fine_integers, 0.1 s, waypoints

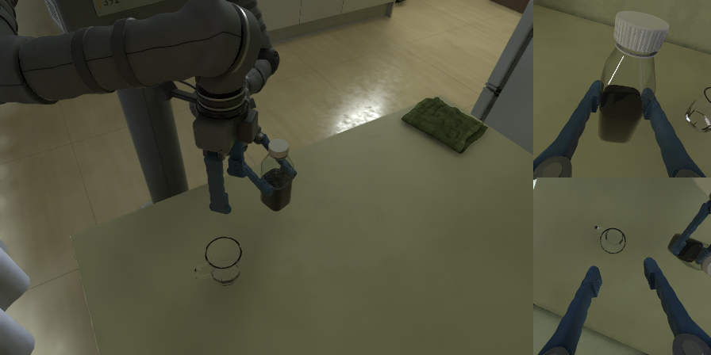R 629 -96 258, 0 0 -100, -60 80 0, 66. L 563 71 104, 93 10 -34, 11 -99 0, 56. Camera 973 -298 703, -53 43 -73, 61 79 2
62871,-9620,25840,9856,-29813,9,6578,56289,7099,10442,-25219,-1404,-17614,5646

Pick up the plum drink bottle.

61705,-6875,25998,9969,-29775,57,6578,56340,7076,10546,-25144,-1493,-17569,5200
